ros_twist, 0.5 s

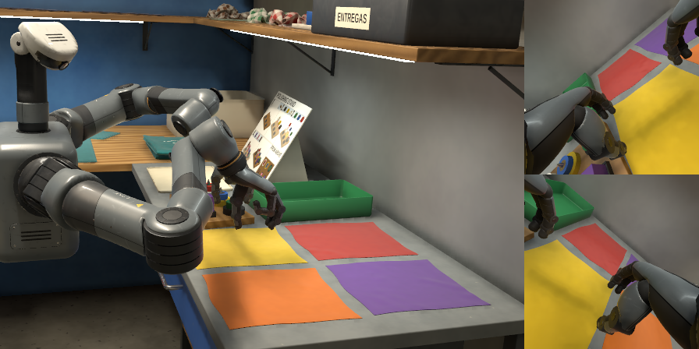R 502 -147 92, -1 0 -100, 100 -5 -1, 56, tips 17 11 124, 27 83 125, 6 83 125, -13 40 67. L 508 43 93, 0 -1 -100, -100 5 0, 55, tips 17 -11 124, 27 -83 124, 6 -83 125, -13 -40 67. Base. Camera 22 -1466 549, 34 91 -24, 94 -34 5

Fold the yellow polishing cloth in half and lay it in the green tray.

right_twist: {linear: {x: -0.005, y: 0.001, z: -0.120}, angular: {x: 0.00, y: 0.00, z: 0.00}}
right_gripper: {position: 0.056}
right_thumb: {thumb_x: 0.000, thumb_y: 0.000, thumb_z: 0.000}
right_index: {index_x: 0.000, index_y: 0.000, index_z: 0.000}
right_middle: {middle_x: 0.000, middle_y: 0.000, middle_z: 0.000}
right_ring: {ring_x: 0.000, ring_y: 0.000, ring_z: 0.000}
left_twist: {linear: {x: -0.005, y: -0.001, z: -0.121}, angular: {x: 0.00, y: 0.00, z: 0.00}}
left_gripper: {position: 0.056}
left_thumb: {thumb_x: 0.000, thumb_y: 0.000, thumb_z: 0.000}
left_index: {index_x: 0.000, index_y: 0.000, index_z: 0.000}
left_middle: {middle_x: 0.000, middle_y: 0.000, middle_z: 0.000}
left_ring: {ring_x: 0.000, ring_y: 0.000, ring_z: 0.000}
cmd_vel: {linear: {x: 0.000, y: 0.000}, angular: {z: 0.000}}
